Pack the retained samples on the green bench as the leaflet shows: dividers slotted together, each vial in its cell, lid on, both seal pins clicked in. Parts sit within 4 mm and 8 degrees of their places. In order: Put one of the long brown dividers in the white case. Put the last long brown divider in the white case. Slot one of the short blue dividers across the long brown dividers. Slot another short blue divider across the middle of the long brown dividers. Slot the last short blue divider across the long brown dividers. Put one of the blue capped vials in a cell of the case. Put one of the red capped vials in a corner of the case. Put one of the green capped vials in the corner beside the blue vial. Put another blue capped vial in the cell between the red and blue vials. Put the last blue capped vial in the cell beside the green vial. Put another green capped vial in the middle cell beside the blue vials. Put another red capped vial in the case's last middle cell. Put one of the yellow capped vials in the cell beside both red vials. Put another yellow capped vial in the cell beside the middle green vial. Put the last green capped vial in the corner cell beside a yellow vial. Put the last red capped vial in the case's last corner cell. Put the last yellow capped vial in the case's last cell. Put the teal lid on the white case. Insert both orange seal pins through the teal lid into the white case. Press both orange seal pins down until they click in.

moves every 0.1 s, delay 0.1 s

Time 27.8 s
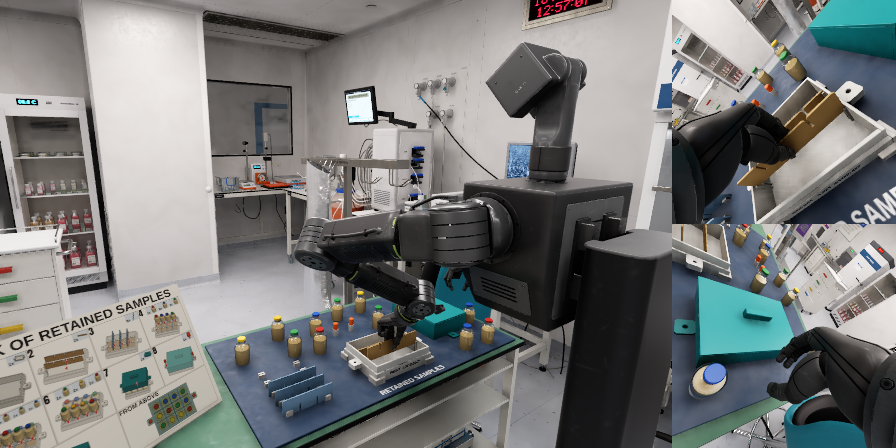C513 R604625561499600500402499522029t513518604i520560606m505560605r492534556l482533550e678545519 L537637487494600498551501414000t512466605i520454605m506455606r492466551l482466546e490555447

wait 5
L499499498
hold
hold
hold
L500505498499500499500
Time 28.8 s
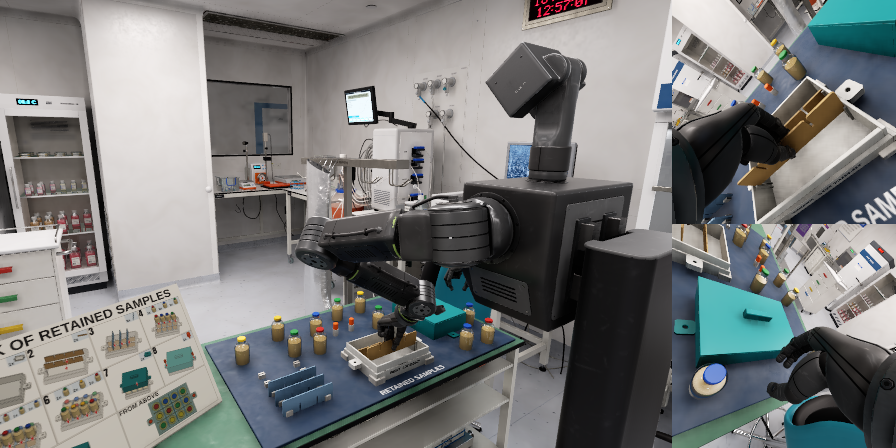C513 R604625561499600500402499522029t513518604i520560606m505560605r492534556l482533550e678545519 L537638487494600498551501414000t512466605i520454605m506454606r492466551l482466546e490555448

L500511498498500499500
L500516498
L500518498
L500517498e505509502
